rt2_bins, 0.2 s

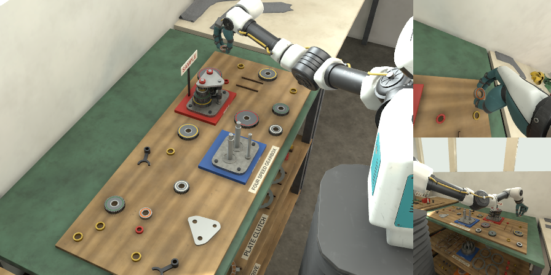R 531 -709 102, 1 0 -100, 72 -69 1, 28, tips 15 23 124, 24 64 126, 6 67 125, -10 42 57, -22 42 51. Camera 298 713 1074, 14 -70 -70, -98 -21 1

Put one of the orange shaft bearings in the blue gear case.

0 128 128 142 128 128 128 220 128 128 128 128 128 128 128 128 128 128 128 128 128 128 128
